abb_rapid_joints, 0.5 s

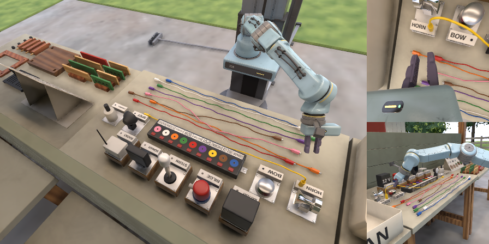R joints -20 66 46 42 -75 59 -165, 742 438 135, 53 26 -81, 44 -90 0, 18. Torso joints 448. Camera 1246 317 768, -51 -38 -77, -51 86 -9
MoveAbsJ [-20.4,66.1,46.4,41.7,-75.3,59.4,-165.2], vmax, fine, tool0;
g_MoveTo 18.2;
Set_torso [448.3];

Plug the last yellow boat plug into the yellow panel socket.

MoveAbsJ [-18.2,66.0,54.7,40.7,-81.5,72.7,-172.7], vmax, fine, tool0;
